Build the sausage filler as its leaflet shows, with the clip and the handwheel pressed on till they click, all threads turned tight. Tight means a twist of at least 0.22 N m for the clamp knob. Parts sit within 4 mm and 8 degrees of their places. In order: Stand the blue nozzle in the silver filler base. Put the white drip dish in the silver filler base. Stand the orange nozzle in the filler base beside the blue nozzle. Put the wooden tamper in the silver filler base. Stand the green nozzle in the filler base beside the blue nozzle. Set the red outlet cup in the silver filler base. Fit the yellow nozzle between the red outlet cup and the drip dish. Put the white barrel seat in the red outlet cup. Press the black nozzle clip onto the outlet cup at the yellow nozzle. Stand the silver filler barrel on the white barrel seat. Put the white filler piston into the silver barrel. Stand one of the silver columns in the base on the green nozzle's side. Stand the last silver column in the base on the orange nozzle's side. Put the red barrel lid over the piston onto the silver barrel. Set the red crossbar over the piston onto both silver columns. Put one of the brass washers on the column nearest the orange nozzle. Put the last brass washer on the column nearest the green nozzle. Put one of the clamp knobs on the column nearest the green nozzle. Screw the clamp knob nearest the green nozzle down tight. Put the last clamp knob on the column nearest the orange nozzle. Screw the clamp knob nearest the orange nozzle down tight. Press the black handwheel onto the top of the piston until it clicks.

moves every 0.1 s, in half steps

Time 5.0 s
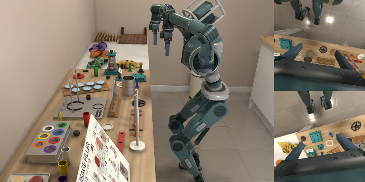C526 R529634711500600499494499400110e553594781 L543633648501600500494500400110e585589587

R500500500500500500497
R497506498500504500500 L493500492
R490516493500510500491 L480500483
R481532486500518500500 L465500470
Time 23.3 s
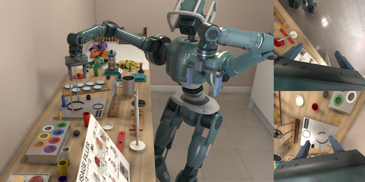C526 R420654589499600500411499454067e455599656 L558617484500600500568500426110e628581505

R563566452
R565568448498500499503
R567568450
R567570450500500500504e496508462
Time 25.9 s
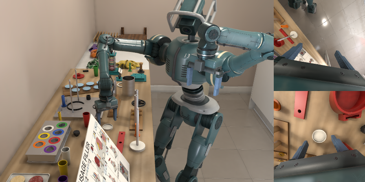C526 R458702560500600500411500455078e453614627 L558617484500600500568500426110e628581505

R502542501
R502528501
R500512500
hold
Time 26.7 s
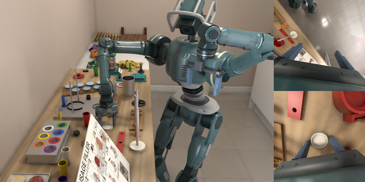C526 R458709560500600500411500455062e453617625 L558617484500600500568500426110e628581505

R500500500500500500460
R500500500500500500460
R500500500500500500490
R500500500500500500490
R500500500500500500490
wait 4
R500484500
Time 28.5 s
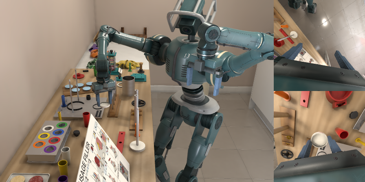C526 R454678572500600500411500455054e453603645 L558617484500600500568500426110e628581505

R479418556502498501500
R481428553
R481444550
R481474550
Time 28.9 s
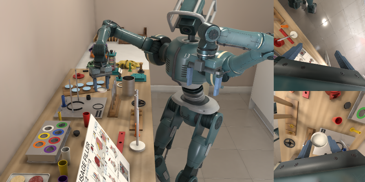C526 R449662584500600500411500454054e456599658 L559617484500600500568500426110e628581505

R481508550
R481540550500500500500
R479564552e497548548
R480578555
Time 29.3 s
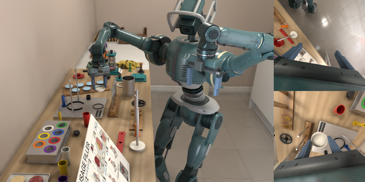C526 R445669595500600500411500454054e456605669 L559617484500600500568500426110e628581505

R480584555500498500500e502558548
R479584556e506556546
R479584556
R482580549
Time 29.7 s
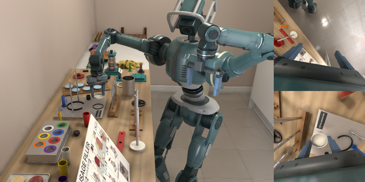C526 R441687607500600500412500453054e457617679 L558617484500600500568500426110e628581505

R486574539e507540525
R492554524
R497534510
R499518502
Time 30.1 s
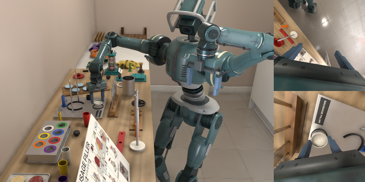C526 R439700613500600500412500453054e458623682 L558617484500600500568500426110e628581505

R498508499
R500504500
hold
hold
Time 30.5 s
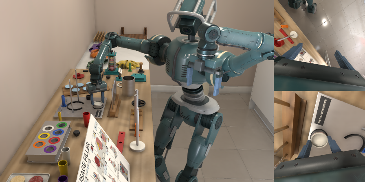C526 R439701613500600500412500453054e458623682 L558617484500600500568500426110e628581505

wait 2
R501502498
R501506498
R500510500
R502512501
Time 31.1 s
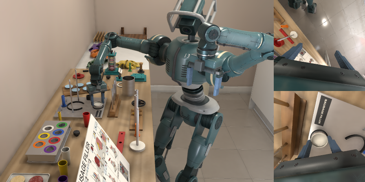C526 R439703613500600500412500453054e457623681 L558617484500600500568500426110e628581505

R502512501
R501510498
R500510500
R500510500
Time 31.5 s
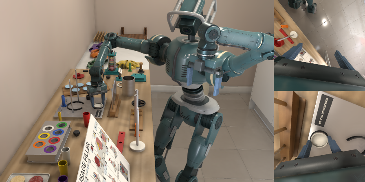C526 R439705613500600500412500453054e457624681 L558617484500600500568500426110e628581505

R500508500
hold
hold
R500502500500500500512
hold
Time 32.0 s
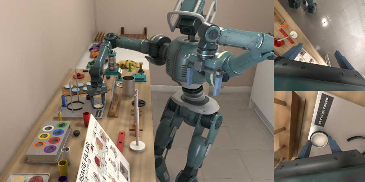C526 R439705613500600500412500453058e457624680 L558617484500600500568500426110e628581505

R500502500
hold
R500496500
R500480500
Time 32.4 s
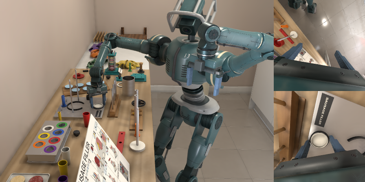C526 R439705613500600500412500453066e457624680 L558617484500600500568500426110e628581505

R501458498500500500491
R504432495
R507412490500498500473
R511400485e505470504
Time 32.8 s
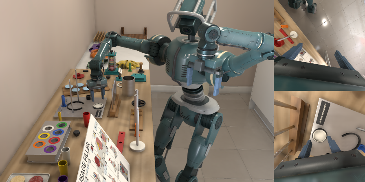C526 R440692612500600500412500453048e458622683 L558617484500600500568500426110e628581505

R517398480500498500466e500468490
R518396476
R519402477501498498481
R518416479
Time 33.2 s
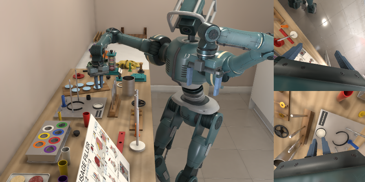C526 R444670607500600500413500451012e458615681 L558617484500600500568500426110e628581505

R519436477500498500503
R528454466500496500500
R541468451500494500511e490466453
R554480433500494500500e488462439
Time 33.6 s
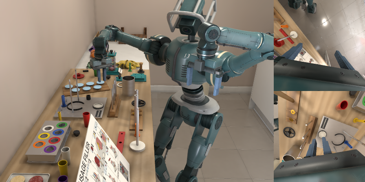C526 R450659600500600500414500449023e457609674 L558617484500600500568500426110e628581505

R564486423500492500508e487464423
R569490419500492500500e490466416
R569490419500492500507e495466412
R569490416498492499500e500468408
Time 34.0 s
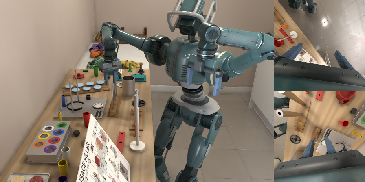C526 R464656582499600501417500444038e454601656 L558617484500600500568500426110e628581505

R569490416498492499507
R569490419498492499500
R569490419500492500500
R570494418500492500500
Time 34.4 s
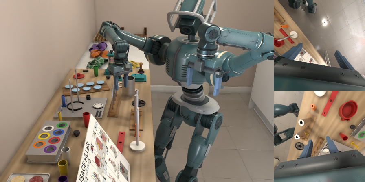C526 R479654565500600501421500439045e457596636 L558617484500600500568500426110e628581505

R570502418498492499500e531486406
R564516423498492499500
R554532436498494499503
R539550454498496499500
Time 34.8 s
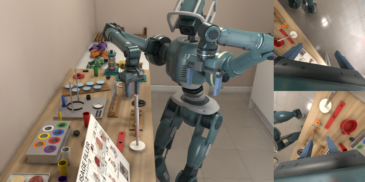C526 R493657548500600501424501435047e463595617 L559617484500600500568500426110e628581505

R523562472
R515574483500498500500
R511584488
R507590490e501536476
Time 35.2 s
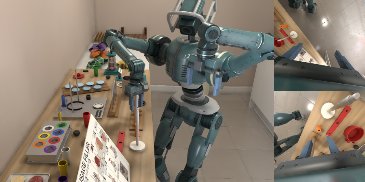C526 R497673544500600501425501434048e464603609 L558617484500600500568500426110e628581505

R504584495
R503558500
R502536501
R500518500
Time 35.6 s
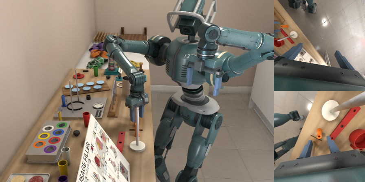C526 R498686543500600501425500434048e464608606 L558617484500600500568500426110e628581505

R500508500
R500504500
hold
R500500500500498500500
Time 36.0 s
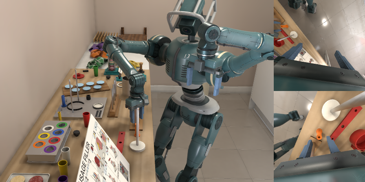C526 R498687543500600501425500434048e464609606 L558617484500600500568500426110e628581505

hold
hold
R500516500
R501534498497500500500
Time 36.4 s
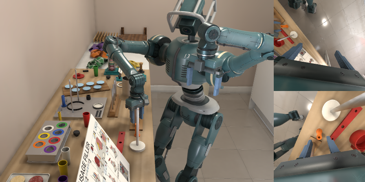C526 R498688543500600501426500433048e464610605 L559617484500600500568500426110e628581505

R503550500
R502552501
R500542500
R500528500
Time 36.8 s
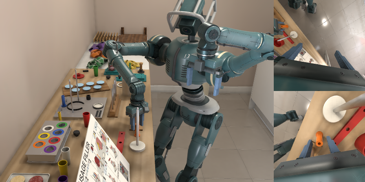C526 R498699543500600500426500433048e464615604 L558617484500600500568500426110e628581505

R500514500500502500500
hold
hold
R500498500500500500460
